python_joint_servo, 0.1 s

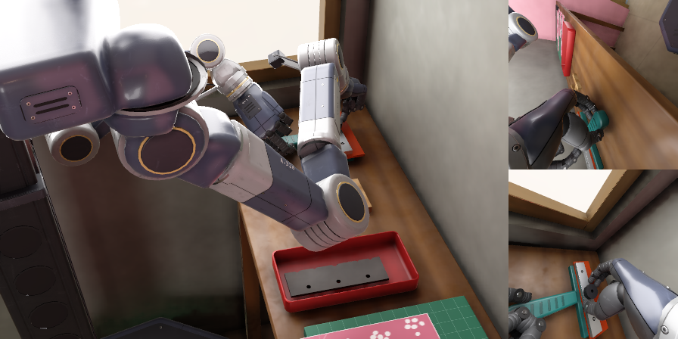R joints 4 48 -65 80 28 -68 26, 506 96 850, 0 -1 -100, 80 60 -1, 34, tips 15 23 124, 24 71 125, 6 71 125, -10 40 63, -22 40 56. L joints -9 -11 10 117 39 -76 -111, 399 115 822, 64 2 -76, 10 99 11, 26, tips 15 -25 124, 24 -67 125, 6 -66 125, -10 -43 56, -22 -42 51. Torso joints 572. Base. Camera -40 -807 1638, 28 70 -66, 92 -40 -3
right.servo_j([0.077, 0.839, -1.139, 1.405, 0.483, -1.190, 0.449])
right.gripper.move(0.034)
right.move_thumb(0.015, 0.023, 0.124)
right.move_index(0.024, 0.071, 0.125)
right.move_middle(0.006, 0.071, 0.125)
right.move_ring(-0.010, 0.040, 0.063)
right.move_little(-0.022, 0.040, 0.056)
left.servo_j([-0.154, -0.195, 0.175, 2.041, 0.678, -1.319, -1.945])
left.gripper.move(0.026)
left.move_thumb(0.015, -0.025, 0.124)
left.move_index(0.024, -0.067, 0.125)
left.move_middle(0.006, -0.066, 0.125)
left.move_ring(-0.010, -0.043, 0.056)
left.move_little(-0.022, -0.042, 0.051)
torso.move(0.572)
base.move(0.000, 0.000, 0.000)

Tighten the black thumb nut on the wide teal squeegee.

right.servo_j([0.134, 0.900, -1.138, 1.307, 0.870, -1.089, -0.114])
right.move_index(0.023, 0.071, 0.125)
right.move_ring(-0.010, 0.040, 0.065)
right.move_little(-0.021, 0.039, 0.058)
left.servo_j([-0.155, -0.195, 0.173, 2.042, 0.673, -1.319, -1.943])
left.gripper.move(0.012)
left.move_thumb(0.019, -0.059, 0.111)
left.move_index(0.021, -0.050, 0.120)
left.move_middle(0.005, -0.049, 0.118)
left.move_little(-0.021, -0.041, 0.051)
